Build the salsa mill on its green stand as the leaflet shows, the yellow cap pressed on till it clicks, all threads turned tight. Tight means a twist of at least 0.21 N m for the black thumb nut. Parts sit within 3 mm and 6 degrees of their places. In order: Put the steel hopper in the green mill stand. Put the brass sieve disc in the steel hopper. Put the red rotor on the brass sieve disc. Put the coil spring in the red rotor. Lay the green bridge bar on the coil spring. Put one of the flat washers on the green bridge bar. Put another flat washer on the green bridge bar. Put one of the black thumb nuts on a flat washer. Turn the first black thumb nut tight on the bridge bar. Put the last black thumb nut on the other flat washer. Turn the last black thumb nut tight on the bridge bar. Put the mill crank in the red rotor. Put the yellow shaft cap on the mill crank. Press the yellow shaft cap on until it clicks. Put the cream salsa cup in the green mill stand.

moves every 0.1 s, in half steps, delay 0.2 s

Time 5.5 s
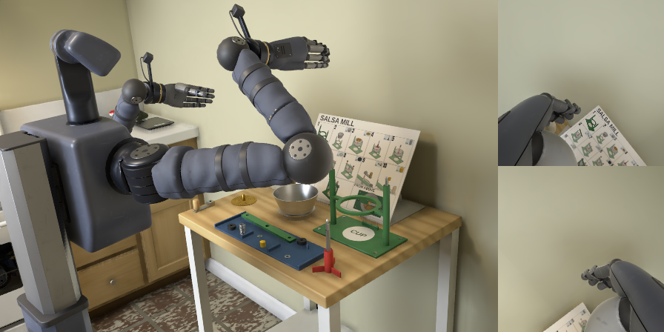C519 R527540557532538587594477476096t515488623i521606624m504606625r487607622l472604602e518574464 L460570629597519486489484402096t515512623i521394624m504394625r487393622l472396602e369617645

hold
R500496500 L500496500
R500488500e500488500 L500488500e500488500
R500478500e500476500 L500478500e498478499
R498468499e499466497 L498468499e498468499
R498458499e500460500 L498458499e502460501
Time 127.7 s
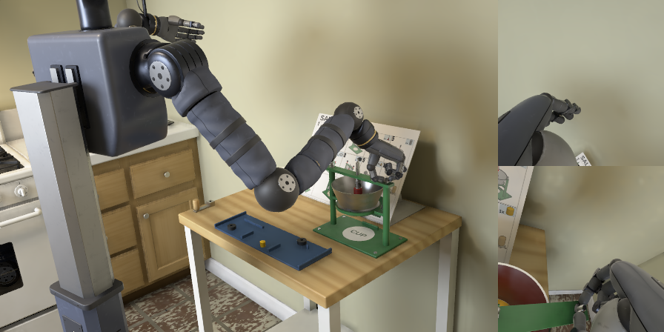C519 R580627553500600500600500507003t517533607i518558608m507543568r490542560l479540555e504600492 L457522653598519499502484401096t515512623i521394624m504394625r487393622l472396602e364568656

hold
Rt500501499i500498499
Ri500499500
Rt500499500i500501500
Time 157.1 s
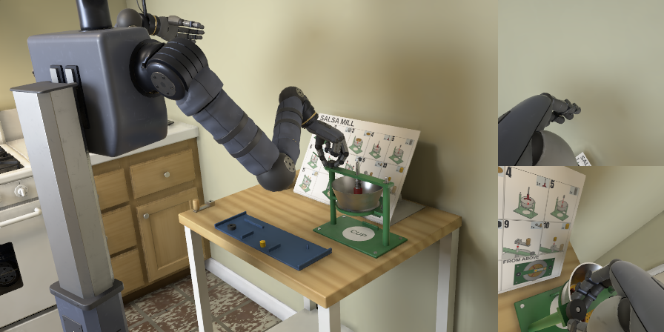C519 R549622592501600500597500476018t513530624i524564625m506562624r490542556l478542551e505601524 L457522653598519499502484401096t515512623i521394624m504394625r487393622l472396602e364568656

R500498504499494502500t502506499i499497499m500498499
R500498504499484502500t500499500i500501500m500501500r500499500
R501500503499452502500t500498500i500502500m500502500r500499500
R501500503500416500500t500497500i500503500m500503500
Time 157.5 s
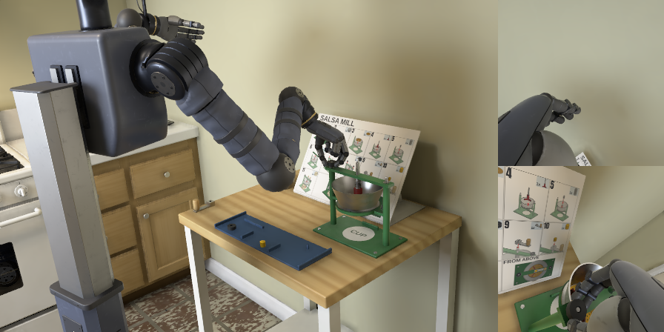C519 R549622592500600500598500481020t513529624i523565626m506563625r490543556l478542551e506601522 L457522653598519499502484401096t515512623i521394624m504394625r487393622l472396602e364568656

R500500500500398500500t500497500i500504500m500504500
R499500497499396502500t500497500m500503500e540460405
R501500498499396502500
R500500500502396501500m500502500r500499502l500499501
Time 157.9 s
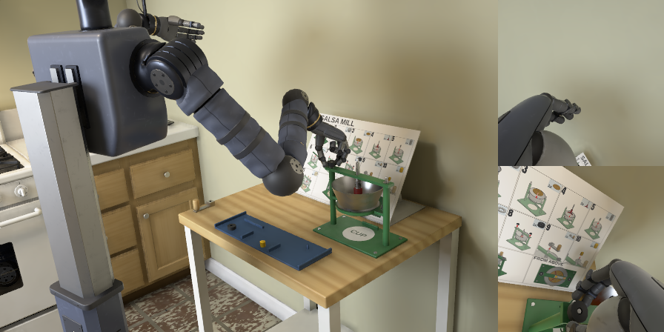C519 R549622592500600500587500549028t513525624i524569626m506567625r490542556l478542551e512596504 L457522653598519499502484401096t515512623i521394624m504394625r487393622l472396602e364568656

R502500501502398501500t501500500r500499506l501497503
R503500499500402500500l500499504
R503500499501404503500t501500500l500499503
R503500499501404503500m501501501r500500502l500499506
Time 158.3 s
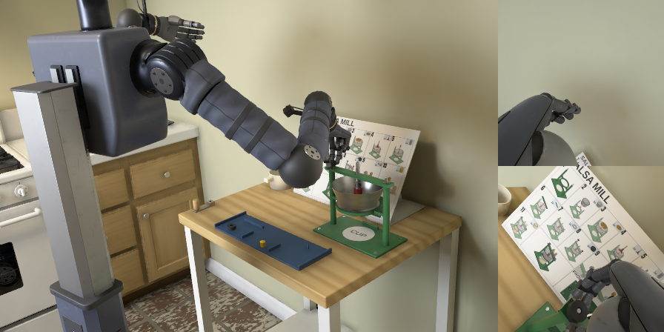C519 R549622592501600500530500596030t514524624i524570626m506569625r490541561l478540553e521584493 L457522653598519499502484401096t515512623i521394624m504394625r487393622l472396602e364568656

R502500501502402501500r500500502
R501500503500400500500
R501500503500412500500r500500502
R499498502502432501500r500500502
